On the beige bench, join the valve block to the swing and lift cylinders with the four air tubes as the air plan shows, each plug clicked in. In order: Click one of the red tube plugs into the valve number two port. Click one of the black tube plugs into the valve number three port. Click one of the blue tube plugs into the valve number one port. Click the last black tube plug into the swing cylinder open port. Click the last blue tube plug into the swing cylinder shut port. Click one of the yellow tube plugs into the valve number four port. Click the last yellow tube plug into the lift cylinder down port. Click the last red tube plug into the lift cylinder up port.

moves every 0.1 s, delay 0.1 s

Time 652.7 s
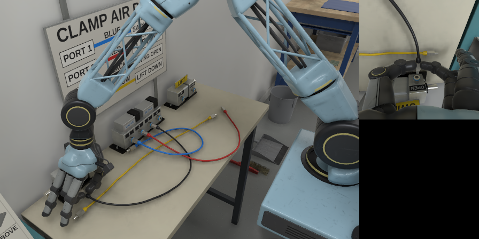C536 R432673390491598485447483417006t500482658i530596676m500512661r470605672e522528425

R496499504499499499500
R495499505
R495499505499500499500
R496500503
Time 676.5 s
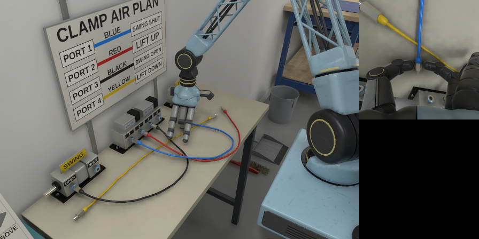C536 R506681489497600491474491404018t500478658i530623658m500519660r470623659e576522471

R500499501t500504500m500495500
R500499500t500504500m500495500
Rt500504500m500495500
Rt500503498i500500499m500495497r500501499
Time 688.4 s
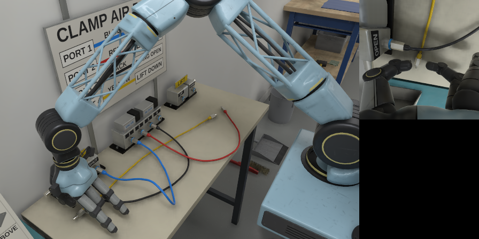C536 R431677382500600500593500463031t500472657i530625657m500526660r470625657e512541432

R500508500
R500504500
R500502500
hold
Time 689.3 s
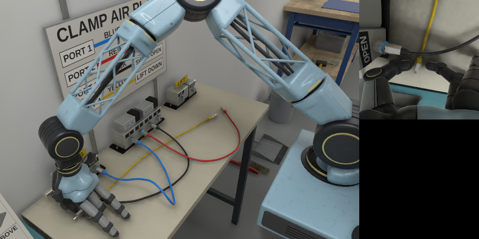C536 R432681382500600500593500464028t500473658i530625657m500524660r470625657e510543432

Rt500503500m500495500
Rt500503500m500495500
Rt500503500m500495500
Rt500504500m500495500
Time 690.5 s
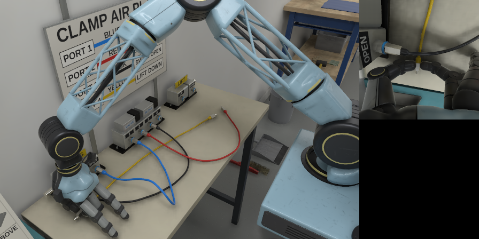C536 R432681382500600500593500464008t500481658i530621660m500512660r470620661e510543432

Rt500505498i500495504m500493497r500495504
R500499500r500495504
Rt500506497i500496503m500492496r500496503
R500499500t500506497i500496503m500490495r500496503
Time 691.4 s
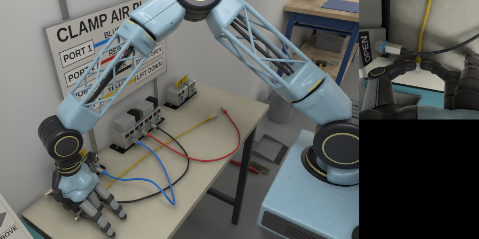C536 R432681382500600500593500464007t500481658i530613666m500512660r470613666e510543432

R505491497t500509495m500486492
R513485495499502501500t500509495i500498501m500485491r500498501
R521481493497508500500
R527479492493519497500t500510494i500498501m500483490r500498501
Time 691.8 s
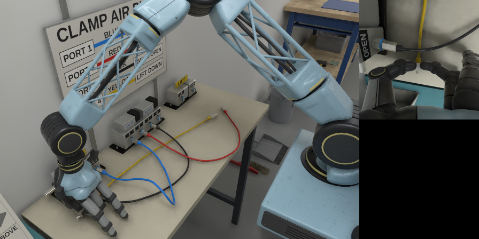C536 R435676380499600499592500462007t500482658i530609669m500512660r470609669e513539432

R530480492488529495500t500511494i500496502r500496502
R532481493485536495500i500495503m500482489r500495503
R534481493483540494500
R535481492482542494500t500512493i500496502m500481488r500496502
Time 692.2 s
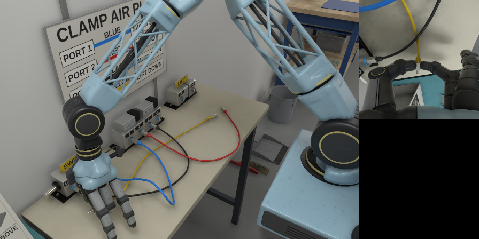C536 R448668376500598483568487427007t500482658i530605671m500512660r470605671e523530435

R535482493482542494500i500496502m500480487r500496502
R536481494482541494500
R535482496482539494500t500513492i500497502m500479486r500497501
R532484499484536494500
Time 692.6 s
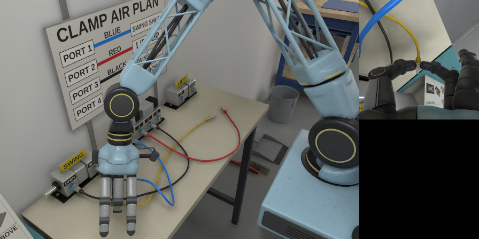C536 R462660372490592462514463408006t500482658i530601673m500512660r470601673e540520441

R529486502485533495500t500514492i500497502m500477485r500497502
R527487504488527496500
R527487508491520497500t500515491i500497501m500476484r500497502e537488510
R526487510492516497500e536487505
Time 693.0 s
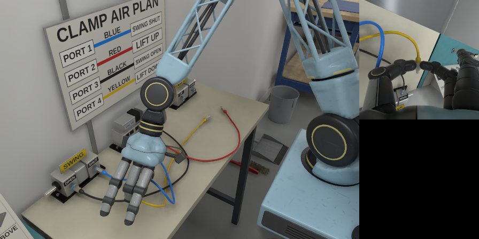C536 R473654373476585453473448419006t500482658i530599675m500511661r470599675e558513447

R525487511493514498500e537488503
R524487516495510498500i500498501m500476483r500498501e538488500
R524486521e538487494
R523486523e537486487
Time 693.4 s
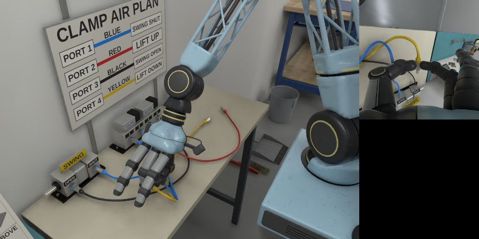C536 R484649379470582452458443430006t500482658i530596676m500511661r470596676e574508447

R522487525e535485480
R522488529e532484472
R521487533e528483465
R520487536500499499500e522483457
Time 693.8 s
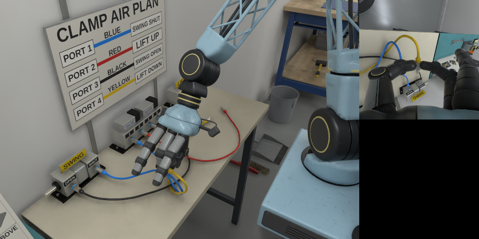C536 R493643390469582451458442430006t500482658i530595676m500511661r470596676e589501439

R521487538e514484449
R521487540e506486444
R522486542e502490452
R524485550
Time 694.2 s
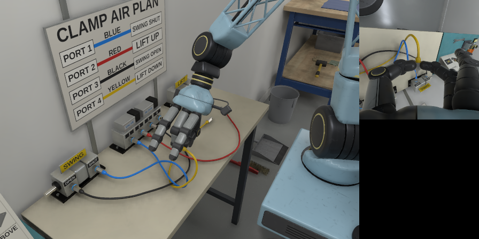C536 R502637406469581451459442430006t500482658i530595676m500511661r470596676e596494419

R526485558
R523491564
R516500565
R507510558
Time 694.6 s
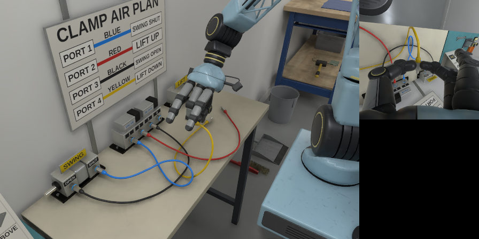C536 R511633429469581451459442430006t500482658i530595676m500511661r470595676e598493413

R500516548
R494519540
R489524539
R486530538
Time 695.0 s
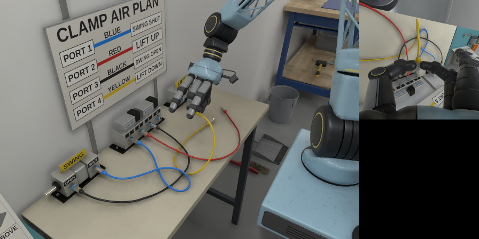C536 R511639449470581450459442430006t500482658i530595676m500511661r470595676e602500438

R482534537
R479537536
R477539537
R476540536
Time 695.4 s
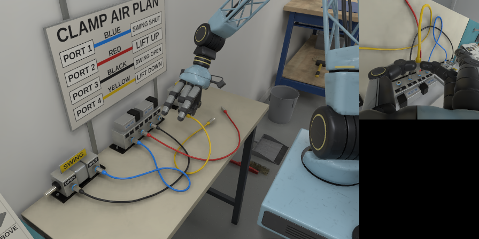C536 R504653464470581450459442430006t500482658i530595676m500511661r470595676e599512462

R476539535
R478534528
R481527521
R486518513
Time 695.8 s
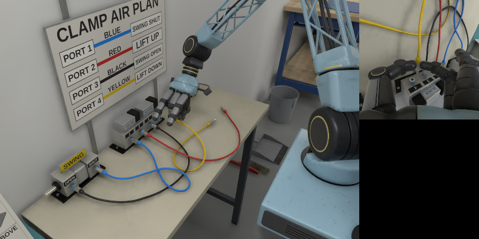C536 R495668477470581450459442430006t500482658i530595676m500511661r470595676e590527480

R491511507
R496505503
R498502501
hold
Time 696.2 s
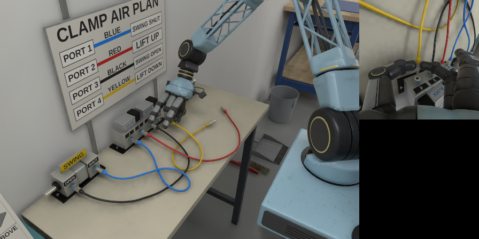C536 R491673480470582450458442430006t500482658i530595676m500511661r470595676e587532485

R500500500
hold
hold
hold
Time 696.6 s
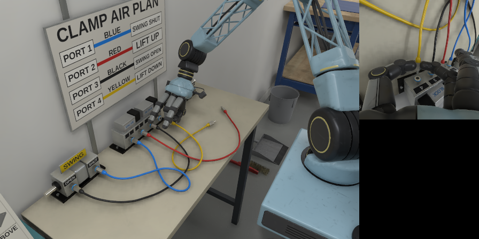C536 R491673480470582451458442430006t500482658i530595676m500511661r470595676e587532485

hold
R498499501
R496498502500500499500
R495498503
R495498503
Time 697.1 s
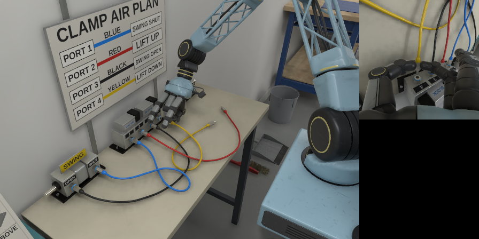C536 R491672480471582451458443430006t500482658i530595676m500511661r470595676e586532485

R495499503499499499500
R495499504
R495500503
R496501501
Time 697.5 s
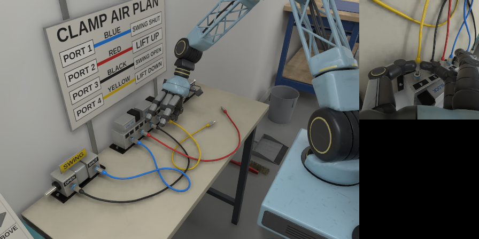C536 R488672482472582450458443430006t500482658i530595676m500511661r470595676e584533485

R496502500
R496502501
R496500502
R496499503
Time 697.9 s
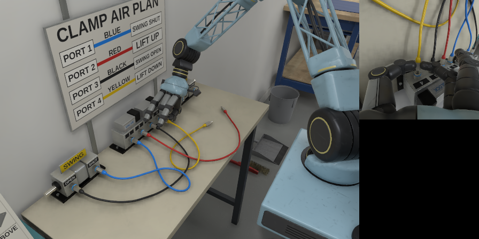C536 R487673482472582450458442430006t500482658i530595676m500511661r470595676e583534486

hold
R498499502
hold
hold
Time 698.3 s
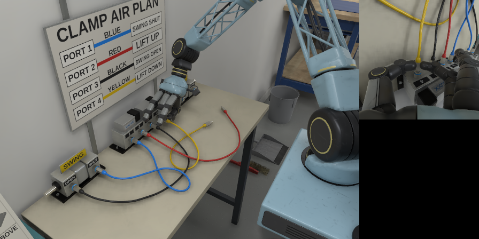C536 R486672483472582450458442430006t500482658i530595676m500511661r470595676e582535486

R497499502
R495499503
R494500504
R493499505
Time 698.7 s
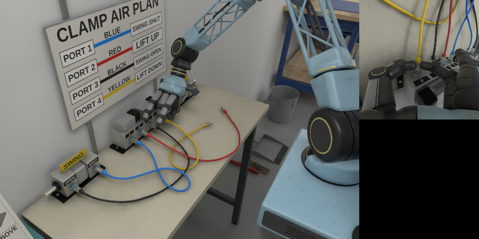C536 R485672483472582450458442430006t500482658i530595676m500511661r470595676e582535486

R492499505
R492499506
R493500505
hold
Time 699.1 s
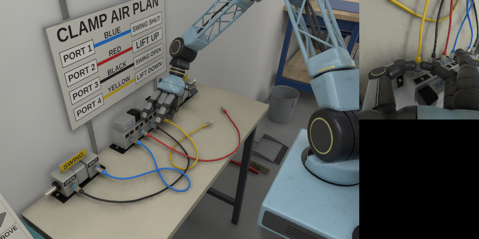C536 R484672484472582450458442430006t500482658i530595676m500511661r470596676e581536487

R498499502
R500499501
R502499499
R503499498
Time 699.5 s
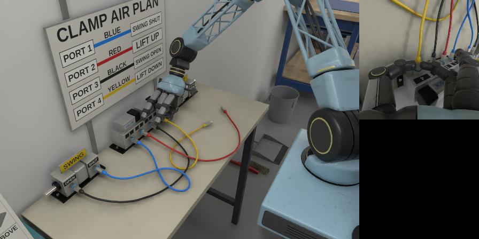C536 R484672484472582450458443430006t500482658i530595676m500511661r470595676e581536487

hold
hold
R501499499t500508496m500487493
R500499500t500500499m500499500
Rt500499500m500501500
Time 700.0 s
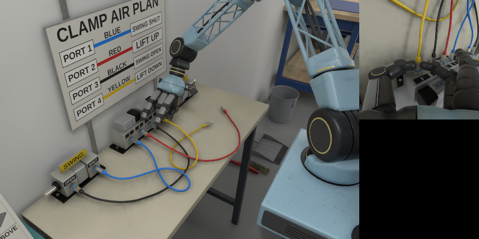C536 R484672484472582450458443430006t500482658i530595676m500511661r470595676e581535486

R500500500
Rt500499500m500501500
Rt500498500m500501500
Rt500494500i500502499m500506500r500502499
Rt500492500i500515492m500512499r500515492
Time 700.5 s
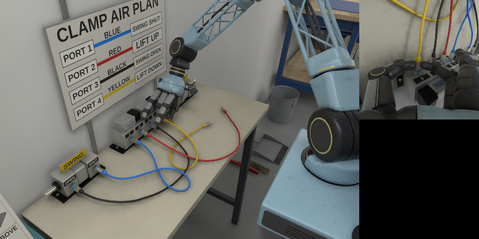C536 R484672484472582450458443430009t500481658i530595676m500513661r470595676e581536486

Rt500490500i500517491m500514499r500520488
Rt500494500i500517490m500509499r500520487
Rt500498500i500515489m500504500r500514490
Ri500512491r500511491
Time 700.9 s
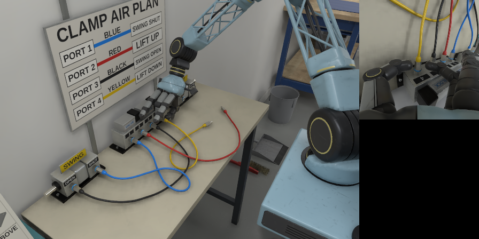C536 R484672484472582450458443430030t500472658i530611668m500525660r470613666e581536486

R502496502t500501500i500510492r500507494
R506490504i500506495r500505496
R516484502501506497500
R526480497501513495500
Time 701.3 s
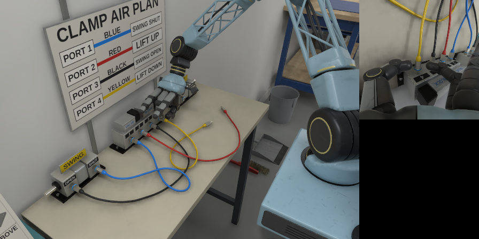C536 R485670485472582450458443430031t500472658i530624658m500526660r470623658e582535486

R530480491501522492500
R530483489501530488500i500502498
R528487487502534486500
R527489486502535486500
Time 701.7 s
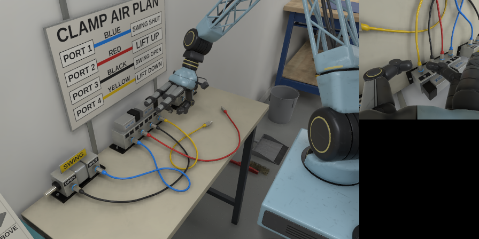C536 R496663483468586460433450446031t500472658i530623658m500526660r470625657e588520471

R528490488502535486500
R528490491502535486500
R526491496503534487500
R525492502503532487500
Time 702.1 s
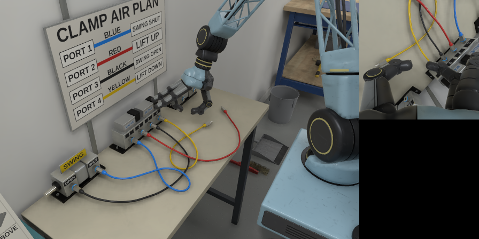C536 R508659478470593478406467487031t500472658i530623659m500526660r470625657e586505448

R522495509502531487500
R518499515502530487500
R515504518502530487500
R514510516502529488500
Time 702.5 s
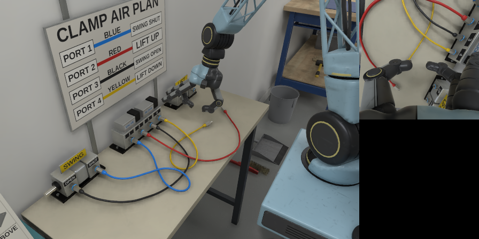C536 R518657481481598493406484532031t500472658i530623659m500526660r470625657e582500434

R514515512502528488500
R514520508502524489500
R513522505502519491500
R510519503501510495500
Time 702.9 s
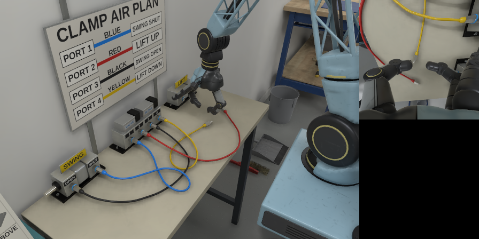C536 R524663487495600499425497566031t500472658i530623659m500526660r470625657e574502434

R507514501501503498500
R504508500
hold
R500500500
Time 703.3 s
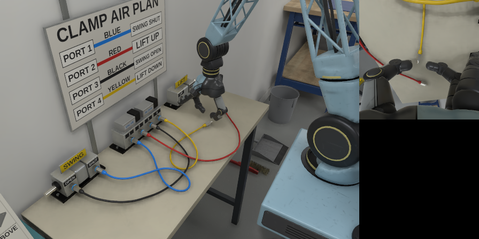C536 R527669487500600500432499573031t500472658i530623659m500526660r470625657e569504436

hold
R500501500
R499506500500501500500
R499511501500503499500
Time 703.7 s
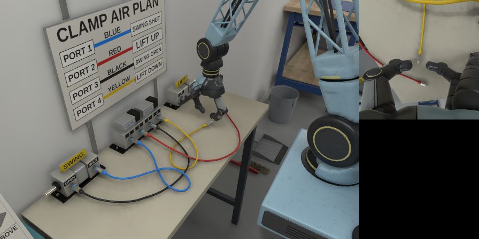C536 R527669487500600501432499573031t500472658i530623659m500526660r470625657e569504436

R498518502499504499500
R498522501499505500500
R499522501500504500500
R499517500
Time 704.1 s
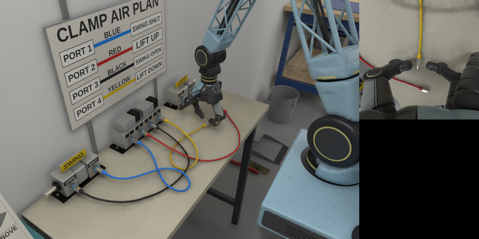C536 R527677488501600499437501577031t500472658i530623659m500526660r470625657e564508441

R499511500
R500507500
hold
R500501500
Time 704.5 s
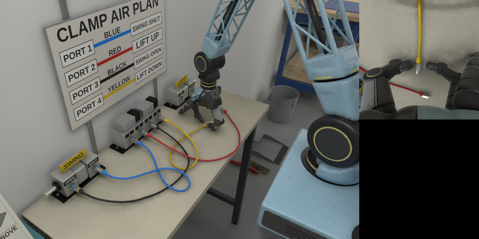C536 R527681488501600500437501578031t500472658i530623659m500526660r470625657e561511444

hold
hold
Rt500503500i500502498m500496500
Rt500505500m500495500
Rm500495500
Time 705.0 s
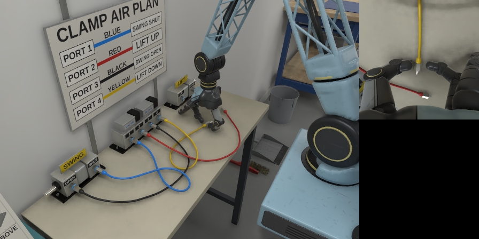C536 R527681488501600500437501577028t500473658i530623659m500525660r470625657e560511444

Rt500504500m500495500
Rt500503500m500495500
Rt500503500m500495500
Rt500503500m500495500
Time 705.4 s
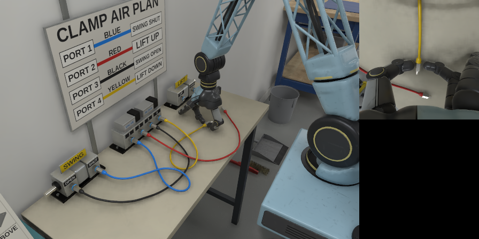C536 R527681488501600500437501577018t500478658i530622659m500519660r470625657e560511444

Rt500504500m500495500
Rt500504500m500495500
Rt500504500m500495500
Rt500502498i500502498m500495497
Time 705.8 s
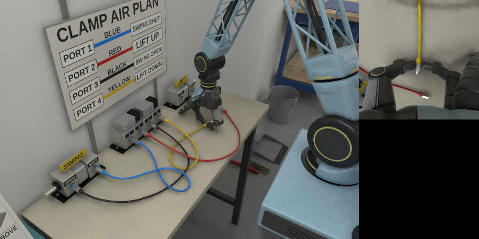C536 R527681488501600500437501577010t500481659i530622659m500514661r470625657e560511444

Ri500500499r500498502
Rt500504497i500499500m500493496r500497503
R501500500m500495498r500496503
Ri500502498
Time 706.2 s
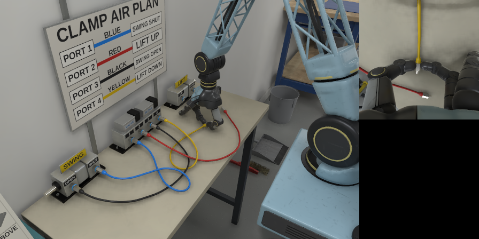C536 R527681488501600500437501577008t500481658i530618663m500512659r470623659e561511444

hold
R500500500i500503497m500495498r500496503
R500499500
hold
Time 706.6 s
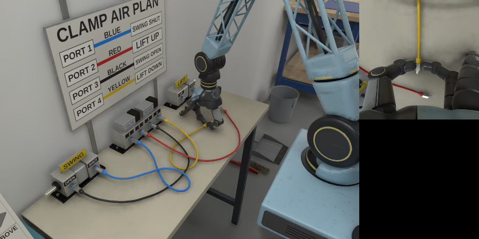C536 R527681488501600500437500577008t500482658i530616665m500513660r470619662e561511444

hold
Rt500504498i500504497m500493497r500498502
hold
Rt500505498i500503497m500492496r500497502
R500498500t500506497i500501499m500491495
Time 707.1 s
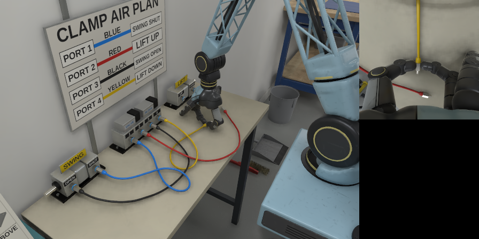C536 R527681488501600500437500578007t500482658i530616664m500512660r470616664e561510444

R500494500
R502488501t500507497i500496503m500489495r500497502
R506483504
R514481508500496502500t500508496m500488493r500496503
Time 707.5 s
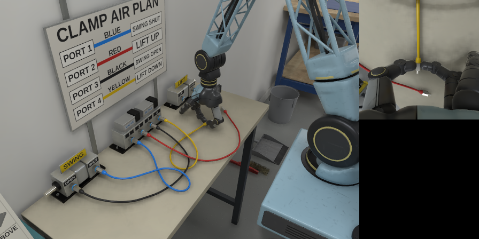C536 R527679488501600500437500577007t500482658i530617663m500512660r470613666e562509443

R521481512499489504500t500509495i500496502m500486492e526489495
R526483514499484506500i500497502r500497502e526490496
R524485514499482507500t500510495i500496503m500485491r500497502e525492498
R521489513499481507500i500495503m500484491r500497502e524495502
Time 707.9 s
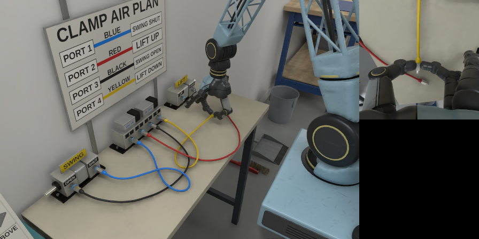C536 R534671492495600499427497568007t500482658i530611667m500512661r470610669e572505440

R520491512499480507500t500511494m500483490r500497502e521497504
R519492511499480508500e518498505
R519492512499480508500i500497502m500482489r500498501e519499507
R519492513499479508500t500512493i500497502m500481488r500498501
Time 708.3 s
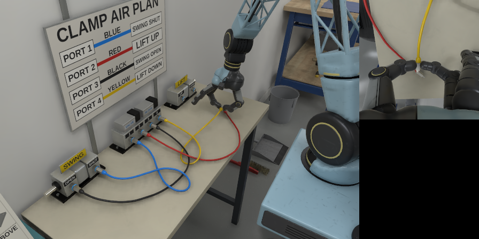C536 R542667497485599496412489545006t500482658i530606670m500512661r470606671e581503441

R518493515499479508500
R518492515499479508500t500513493i500497502m500480487r500497502
R515493521499476509500
R511494530498471511500t500513492i500497501m500478485r500496502
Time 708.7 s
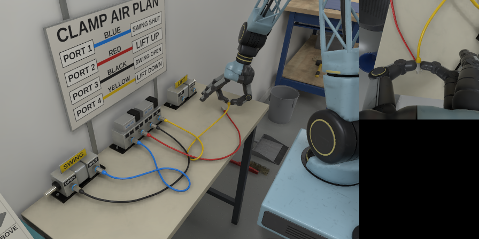C536 R550663503476596489404478517006t500482658i530603672m500512661r470604672e590504445

R501498536498466513500
R487503537498462514500t500514491i500498501m500477484
R475507535498460515500t500515491i500497501m500476484r500497501
R469510532498460515500
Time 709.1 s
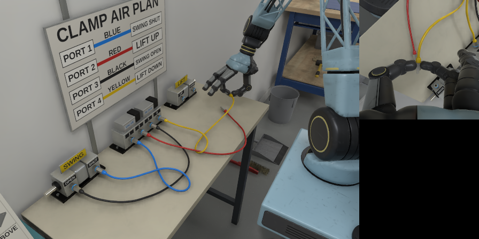C536 R550662516468591474412461473006t500483658i530600673m500512661r470600674e598512462

R468512530498464514500i500496502m500475483r500496502
R466513528499468513500
R467515526499476510500
R472516521500488505500
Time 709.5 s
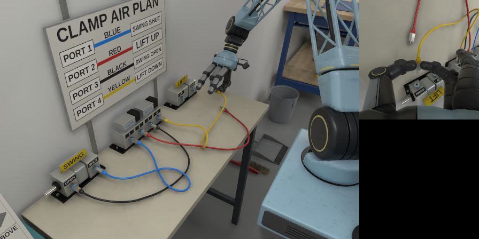C536 R537666528470584454447445435006t500483659i530597675m500512661r470597675e598530484

R479515515500497502500i500498501m500475482r500499500
R487510508
R493507504
hold
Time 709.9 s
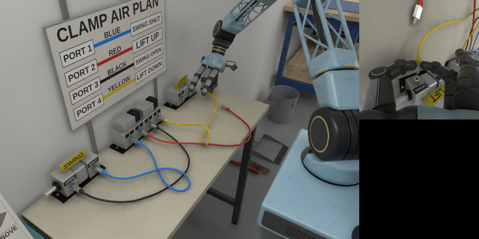C536 R528672535471582450458442430006t500483659i530595676m500512661r470595676e593541493

R499500500
hold
hold
R499499501
